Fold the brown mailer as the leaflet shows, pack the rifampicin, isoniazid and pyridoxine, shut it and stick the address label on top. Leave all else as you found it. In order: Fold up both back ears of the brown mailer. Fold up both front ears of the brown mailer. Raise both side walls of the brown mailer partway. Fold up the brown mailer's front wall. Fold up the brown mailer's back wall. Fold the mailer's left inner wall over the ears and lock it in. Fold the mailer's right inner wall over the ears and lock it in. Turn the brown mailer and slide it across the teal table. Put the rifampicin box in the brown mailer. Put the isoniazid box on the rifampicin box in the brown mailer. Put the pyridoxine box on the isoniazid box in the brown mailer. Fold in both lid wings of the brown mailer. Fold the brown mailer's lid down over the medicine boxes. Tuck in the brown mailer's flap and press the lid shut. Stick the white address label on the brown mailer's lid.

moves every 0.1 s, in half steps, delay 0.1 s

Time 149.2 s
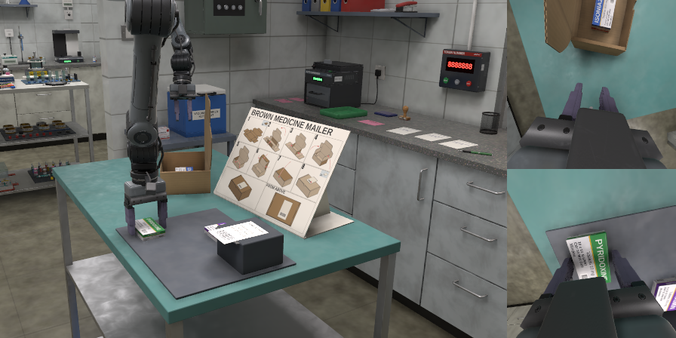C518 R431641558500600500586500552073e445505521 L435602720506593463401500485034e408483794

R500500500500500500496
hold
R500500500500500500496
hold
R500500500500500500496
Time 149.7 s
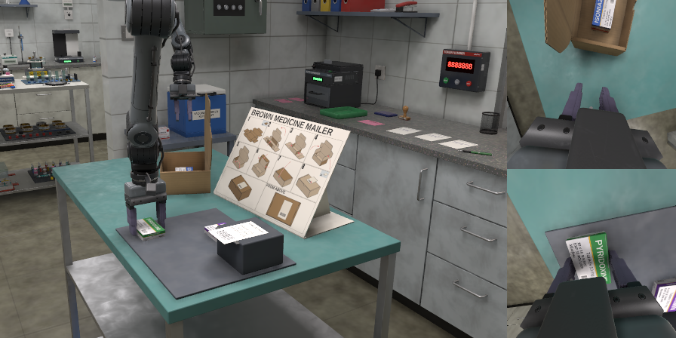C518 R430641558500600500586500552065e445505521 L435602720506593463401500485034e408483794

hold
R499500498500500500496
hold
R500500500500500500496
hold
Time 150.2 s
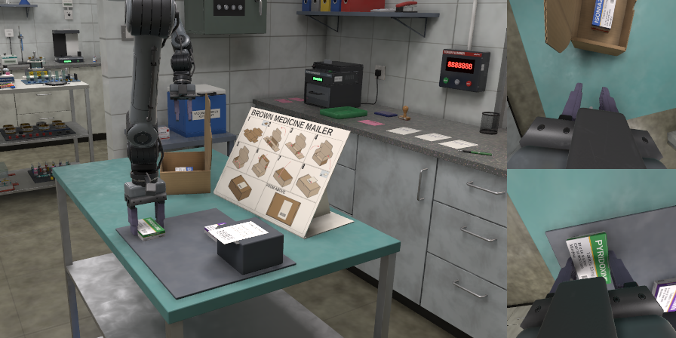C518 R430641558500600500586500552058e445505521 L435602720506593463401500485034e408483794

hold
R500500500500500500506
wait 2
R500454500500504500500
R500408500500508500500
R502392501500510500500
R502400520500510500500
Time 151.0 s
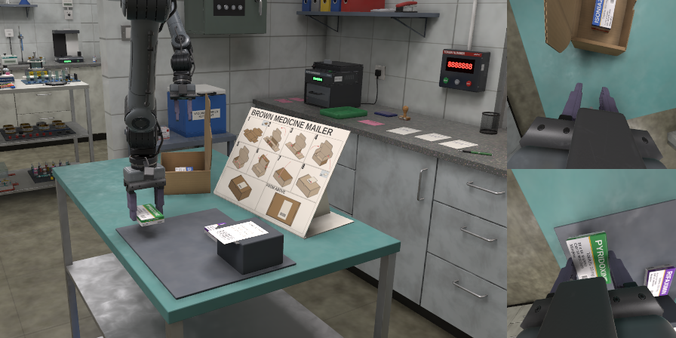C518 R431626558500600500588500547058e444492514 L435602720506593463401500485034e408483794

R506428555500510500500
R510456585500510500500
R511480603500510500500
R510492605500510500500e520560532
R511498607500510500500e524568539
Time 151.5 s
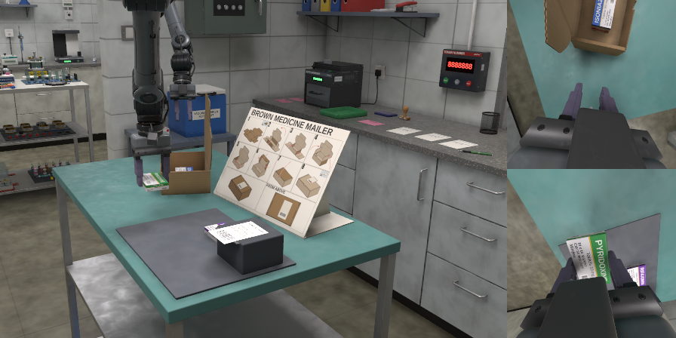C518 R433614582500600500593500538058e446496516 L435602720506593463401500485034e408483794

R513498607500510500500
R510498605500508500500
R512498605500508500500
R512498605500510500500
R512496605500510500500
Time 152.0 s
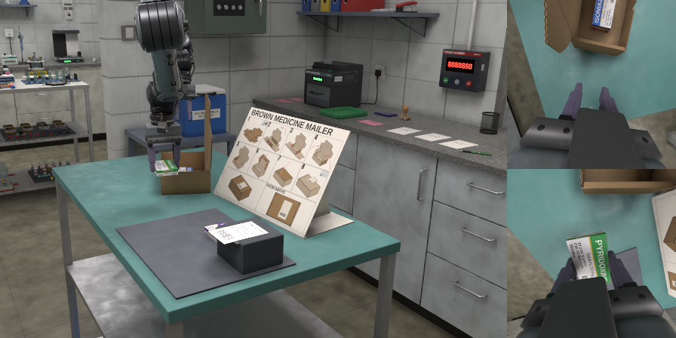C518 R436614609500600500595500530058e448517531 L435602720506593463401500485034e408483794

R510498605501508502500
R510498605500508500500
R510498605500510500500
R512496605500510500500
R510496605500508500500
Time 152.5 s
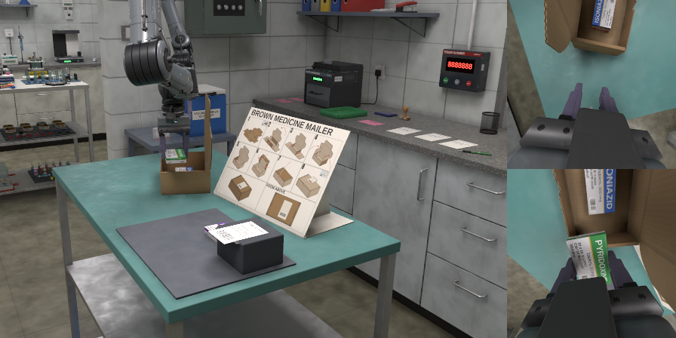C518 R440613641499600500598501521058e434536555 L435602720506593463401500485034e408483794

R512498605500508500500
R513510600500508500500
R508528591500508500500
R507560558
R503584524502502499500
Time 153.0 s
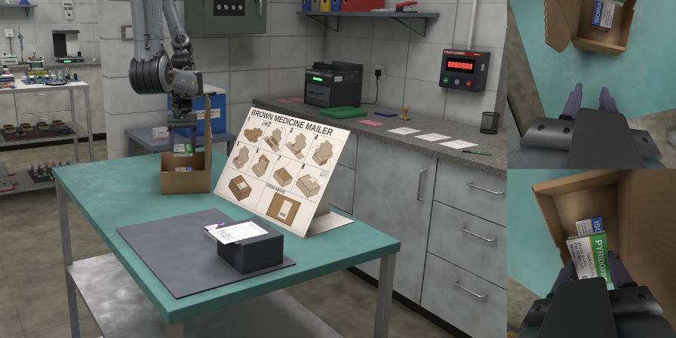C518 R442622663500600499599501515058e438543579 L435602721506593463401500485034e408483794

R502570501
R501542496
R499526498
R499522498
R500514500
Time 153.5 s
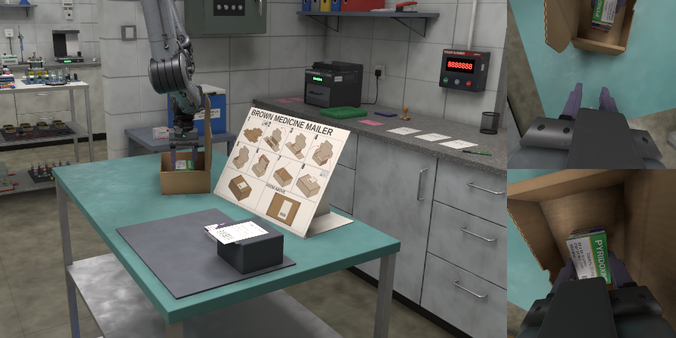C518 R442633663500600500599500514058e445542582 L435602720506593463401500485034e408483794

hold
hold
R500500500500500500520
hold
hold
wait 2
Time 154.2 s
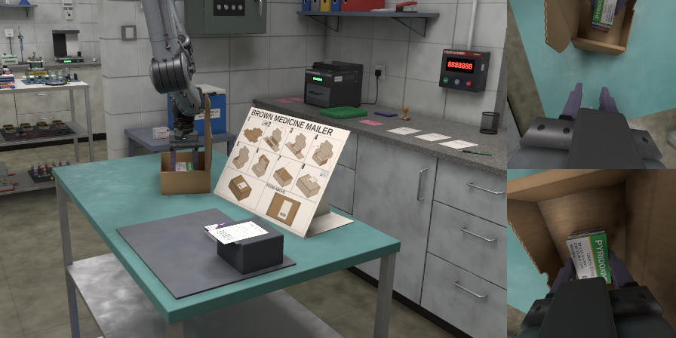C518 R442633663500600500599500514078e446542582 L435602720506593463401500485034e408483794

hold
hold
hold
R500492500
R500454500506500500500
R500416494511500501500e482496451
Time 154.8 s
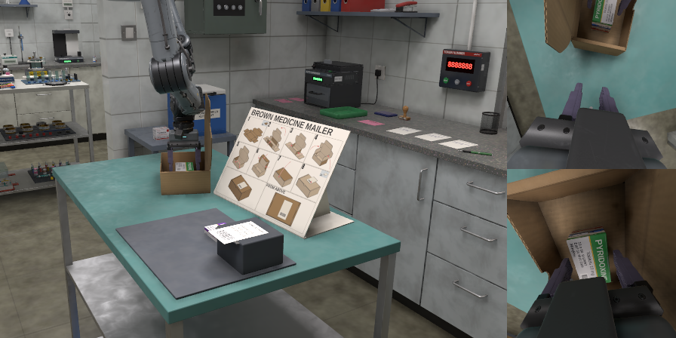C518 R442629663499600502599500515078e444542580 L435602721506593463401500485034e408483794

R505412467515500502500
R509426445517500501500
R511450418515500502500
R514472404513500502500
R516482397513500502500
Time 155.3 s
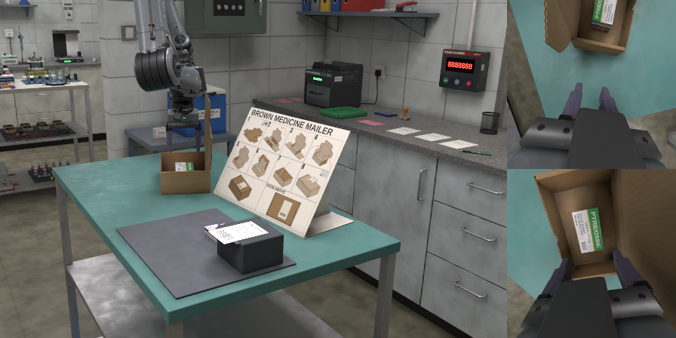C518 R445611644498598518599500514078e442535554 L435602720506593463401500485034e408483794

R516484397513500502467 L506500498500500500511
R518484399516500504500 L539500491
R528482402516500504500 L573500481
R553478418515500502500 L588500466
R573478443515500502500 L579500462e541550482
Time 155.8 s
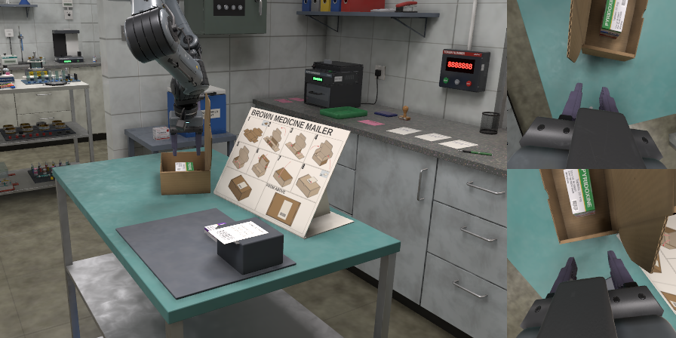C518 R452606620496595530599500514045e445513527 L448602716506593463401500485041e412490792

R583480478513500502500 L547500476
R581482506509500502500 L515500494
R548490513
R518498505502500499500
hold
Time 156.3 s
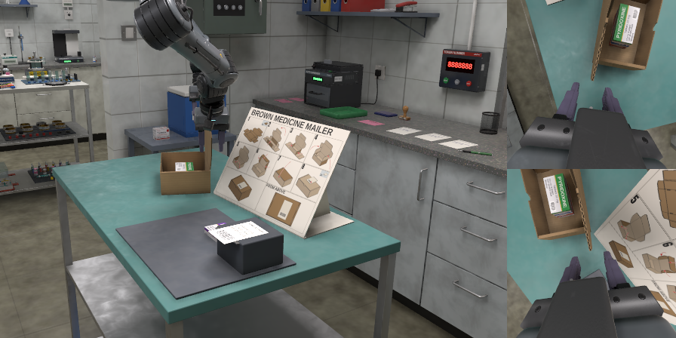C518 R468602619495593537599500514045e451509525 L454603713506593463401500485045e416494791

hold
hold
hold
R497500518500500500475 L503500482500500500475
R496500537 L506500465
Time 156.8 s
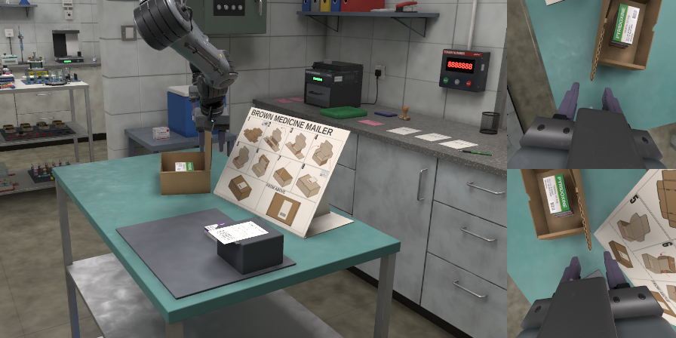C518 R468602621495593537599500514045e451510526 L454603710506593463401500485045e416495790

R496500543 L509500458
R495500539 L509500460
R497500524 L505500474
R498500509
hold
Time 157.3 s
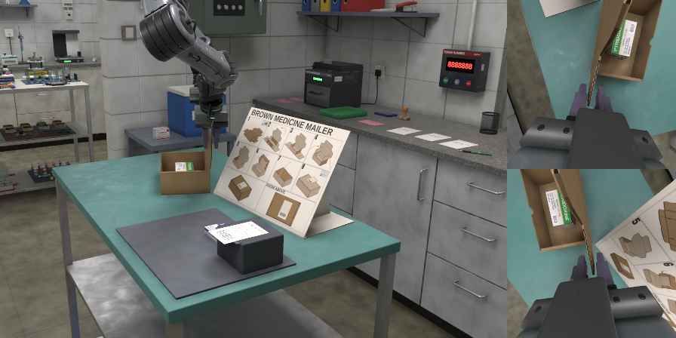C518 R467602628495593537599500514020e452516531 L456603703506593463401500485020e419501787

R500500500500500500489 L501500502500500500489
hold
R500500500500502500500 L500500500500498500500
R498500499501514502500 L498500499500484500500
R493500498501528502500 L493500498498470501500
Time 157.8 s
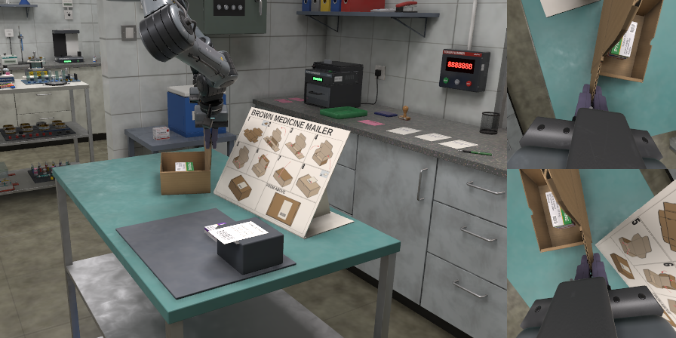C518 R467602628496593537600500510009e451516531 L456602704508593463402500480009e418500787

R491500498502536499500 L489500499498466501500
R492500500502536499500 L491500498499464498500
R492500500502536499500 L493500498499464498500
R490500501502536499500 L491500496498464499500
R488500501502536499500 L490500495498464499500
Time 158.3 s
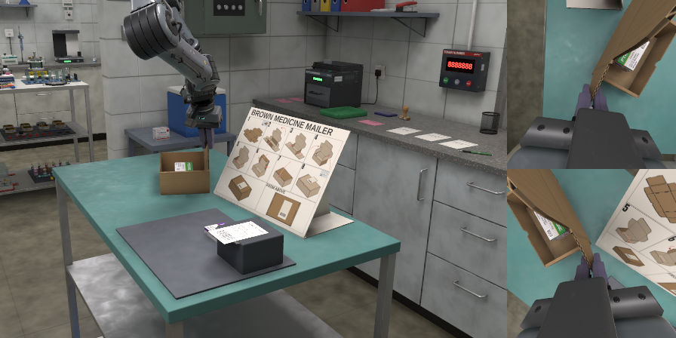C518 R464602628510592538596500473010e442515528 L453603703521592467416500446010e411499788

R487500504504536499500 L488500493498464499500
R485500504503536497500 L489500491497464497500
R485500506503536497500 L488500489497464497500
R486500508504536499500e469512509 L488500487497464497500
R488500510504536499500 L490500486497464497500
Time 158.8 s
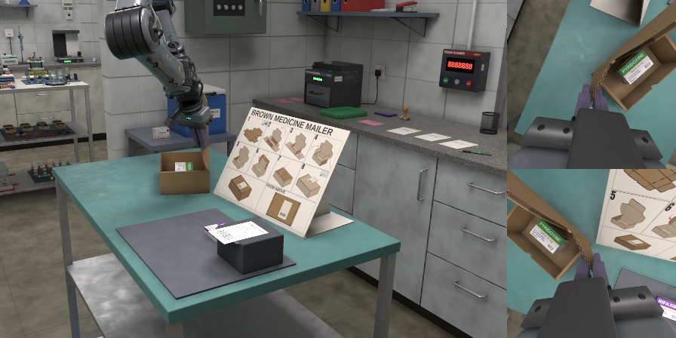C518 R461602629524591534581500442010e433516528 L450603701533591475439500421010e404502786

R488500510503536497500 L490500486497464497500
R486500510506536498500 L490500486495466497500
R487500512506534498500 L492500486495466497500
R491500513506534498500 L496498485494464495500e479530473
R491500513508536498500 L494500485493464496500e478532469
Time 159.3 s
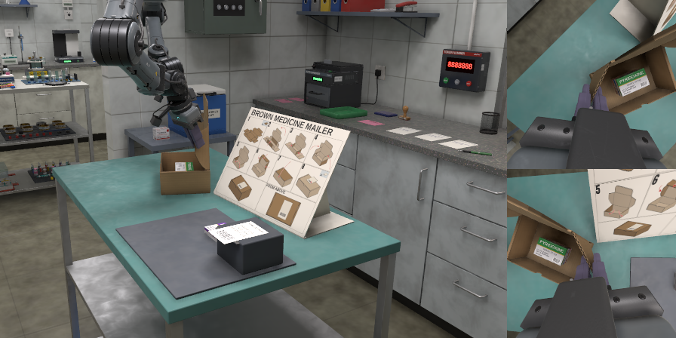C518 R457602631534590529560502420010e422522534 L447602698541589483466498406010e398509779

R491500513508536498500 L496500485493464498500e473532466
R491500513506536498500 L496500485495464497500e472536460
R492500515506536498500 L497500484495466497500
R492500517506536500500 L497500484495466497500
R494500516506536500500 L499500484495464497500
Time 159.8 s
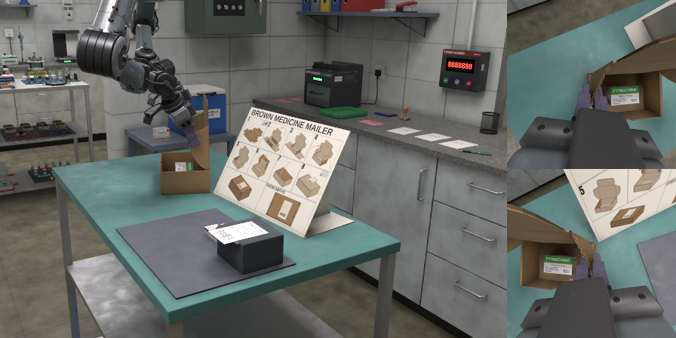C518 R455602634544588519526508404010e411528546 L446602694548588495502493400010e390518769

R496500514504534501500 L499500482496464499500
R496500514504532501521 L499500484496466499522
R498500509502522499500 L502500491496480499500
hold
R501500504 L502500499
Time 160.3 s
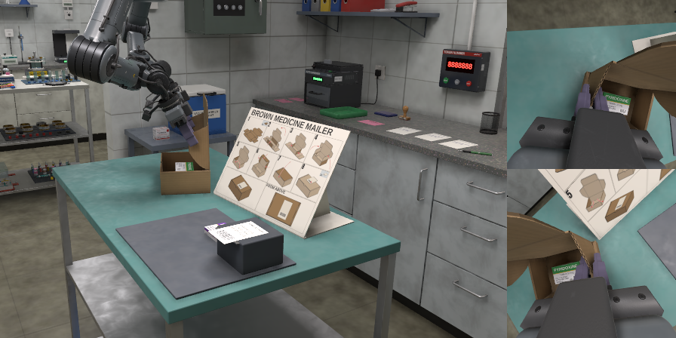C518 R454602636547588512507510401026e404532556 L446602692548588502521490403017e386524759

hold
L499500498500500500500
R501498504502500499500 L499500498
R500498513504500501500 L500498487496500499500
R497496524509500502500 L503496476491500498500
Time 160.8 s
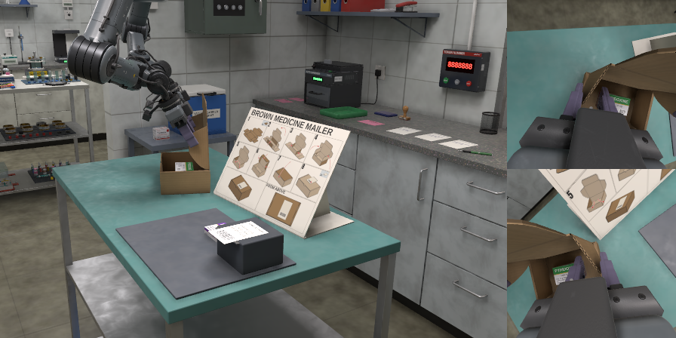C518 R454602637546588513507511401032e404532556 L446602691548588500521489403033e386524759

R494494531513500502500e512500492 L504496472487500498500
R496494528518500503500e516496483 L506496469482500497500
R500496529521500502500 L508496471479500498500
R502496529524498503500 L511496474476500497500
R508496529526498503500 L515496475476500495500
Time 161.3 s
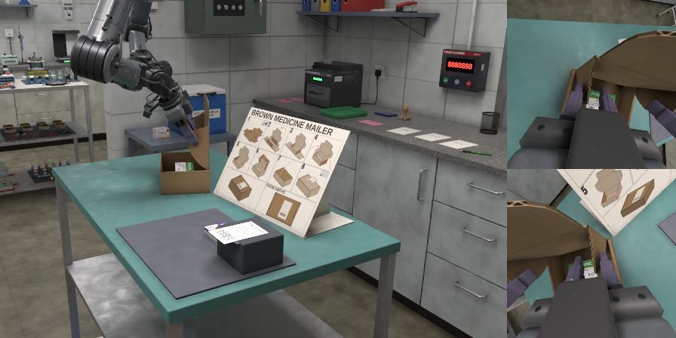C518 R454601646544585530507530405032e408531552 L448601683551585484521470407033e388522762

R509496524524500503500 L517496478476500497500
R504498515516500504500 L511498486485502498500
L503498495494502500500
hold
hold
